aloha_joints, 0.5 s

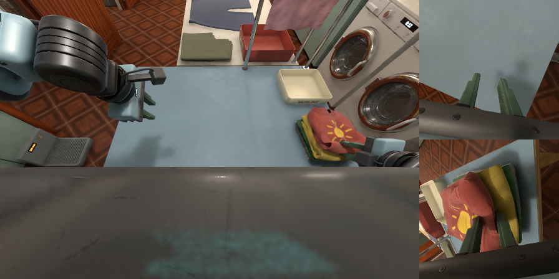R joints 114 113 -117 140 39 -42 137, 348 -453 888, 64 -2 -77, -77 0 -64, 26. L joints 145 46 -117 134 82 -67 -2, 423 170 1000, 34 -7 -94, -94 0 -34, 31. Torso joints 428. Base. Head 0 63. Camera 165 0 1317, 45 0 -89, 0 -100 0
[2.527, 0.806, -2.035, 2.347, 1.429, -1.172, -0.041, 0.29, 1.994, 1.980, -2.039, 2.441, 0.682, -0.732, 2.391, 0.23, 0.428, 0.000, 0.000, 0.000, -0.001, 1.101]

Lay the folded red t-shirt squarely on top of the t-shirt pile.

[2.527, 0.807, -2.035, 2.347, 1.429, -1.172, -0.041, 0.29, 1.950, 1.978, -1.965, 2.437, 0.809, -0.760, 2.310, 0.29, 0.428, 0.000, 0.000, 0.000, -0.001, 1.101]
